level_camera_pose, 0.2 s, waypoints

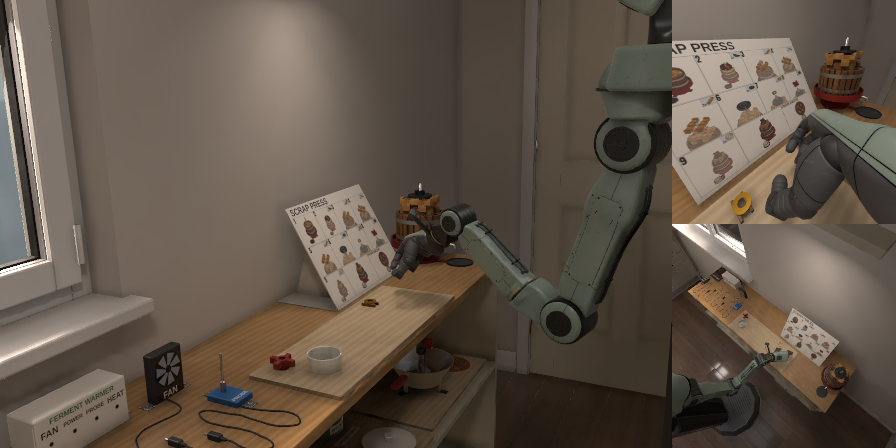R 132 528 1700, -61 79 1, 2 0 100, 25, tips 22 26 129, 22 87 130, 8 52 90, -13 49 80. Camera 1408, -1 22 98, 100 4 0
R533632675439579501502500600025t500500500i500500500m500500500r500500500

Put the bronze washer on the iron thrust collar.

R529636666439579503505500600025r500500499
